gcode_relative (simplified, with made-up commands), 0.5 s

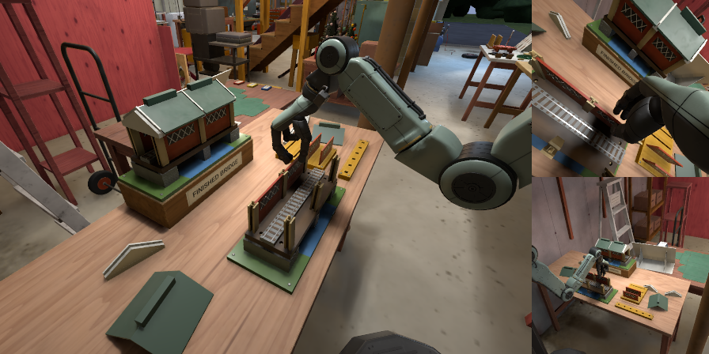R 470 350 157, -13 -20 -97, 58 78 -24, 19, tips 19 37 149, 31 75 150, 8 75 150, -13 48 79. Base. Camera -82 532 508, 79 -15 -59, -17 -98 2

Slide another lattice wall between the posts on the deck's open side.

G91 G1 X0.0 Y0.0 Z20.0 A-0.1 B0.0 C0.0 S19.2
